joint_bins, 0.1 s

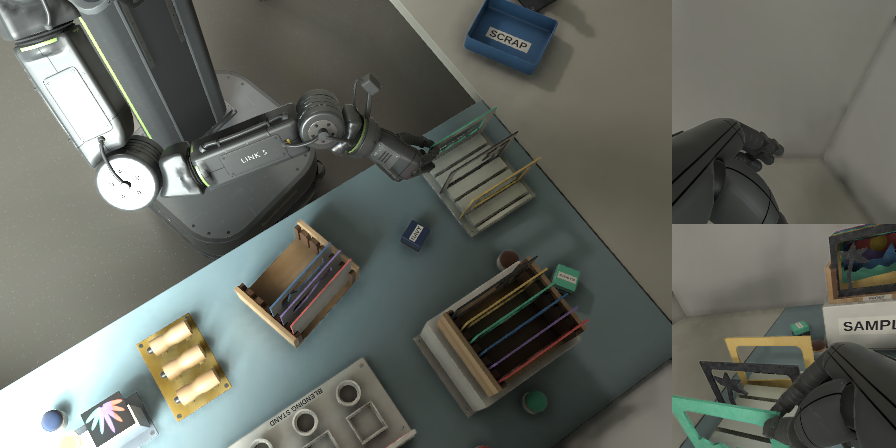R joints 40 17 -57 96 14 -50 100, 576 75 98, 18 78 -60, 97 -26 -4, 0, tips 13 33 105, 14 46 106, 5 37 63, -8 34 56, -18 33 50. L joints -15 132 32 134 -124 74 -6, 512 261 414, 83 -24 -50, -29 -96 -2, 81, tips 13 10 103, 18 -89 104, 3 -89 105, -11 -90 102, -24 -88 86. Torso joints 710. Base. Camera 789 -379 1030, -24 26 -94, 75 66 -1

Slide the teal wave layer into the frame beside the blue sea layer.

128 128 128 128 128 128 128 0 128 129 127 129 127 127 129 128 126 128 128 126 129 128 126 128 128 128 128 128 128 128 255 128 128 128 128 128 128 128 128 128 128 128 128 128 128 128 128 128 128 128
